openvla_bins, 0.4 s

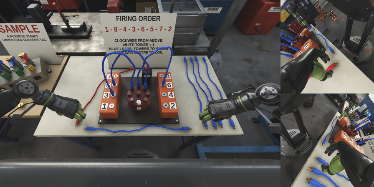R 320 122 538, 1 54 84, -100 0 1, 40, tips 15 19 124, 24 74 125, 6 74 125, -10 40 66, -21 39 59. L -307 117 563, 1 54 84, -98 -14 10, 33, tips 15 -22 124, 24 -71 125, 7 -70 125, -10 -41 65, -21 -39 59. Base. Head 0 57. Camera 1430, 0 -54 -84

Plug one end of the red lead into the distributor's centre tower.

128 128 128 128 128 128 107 128 128 128 128 128 128 128 128 128 128 128 128 128 128 128 129 134 138 128 125 126 61 128 125 128 128 133 128 128 134 128 128 128 128 128 128 128 128 128 128 128 128
